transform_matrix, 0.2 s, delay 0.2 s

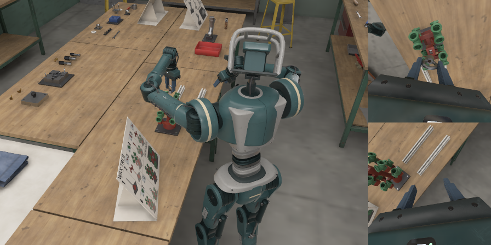R 488 -136 284, 55 11 -82, 19 -98 -1, 69. L 574 131 269, 0 0 -100, 94 35 0, 38. Base. Camera -986 762 1283, 73 -33 -60, -41 -91 1
right matrix: 0.810 0.192 0.555 0.488 0.155 -0.981 0.113 -0.136 0.566 -0.006 -0.824 0.284; gripper: 0.069
left matrix: -0.347 0.938 0.002 0.574 0.938 0.347 -0.003 0.131 -0.003 0.001 -1.000 0.269; gripper: 0.038
base: 0.000 0.000 0.000

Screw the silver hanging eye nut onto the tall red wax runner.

left matrix: -0.347 0.938 0.002 0.572 0.938 0.347 -0.003 0.141 -0.003 0.001 -1.000 0.252; gripper: 0.001
